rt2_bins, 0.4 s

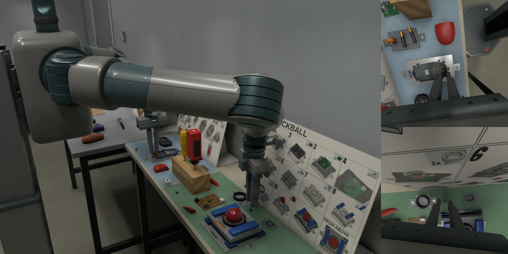R 562 -311 37, 0 0 -100, -23 -97 0, 23. L 423 233 29, 0 0 -100, -100 0 0, 14. Base. Camera -13 -1050 656, 41 84 -36, 89 -45 -3

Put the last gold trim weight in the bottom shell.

0 128 128 128 128 128 128 208 116 148 147 128 128 128 217 128 128 128
